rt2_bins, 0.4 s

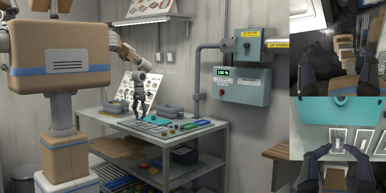R 35 -469 57, 0 -1 -100, -100 -7 0, 29, tips 0 -23 146, 0 23 147. L 431 124 398, 0 0 -100, -1 -100 0, 126, tips 0 75 146, 0 -74 147. Base. Camera -1263 429 458, 80 -58 -18, -59 -81 -1

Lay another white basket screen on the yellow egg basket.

0 128 129 127 128 128 128 196 128 128 128 128 128 128 128 128 128 128 128 128 0 128 128 128 128 128 128 128 128 128
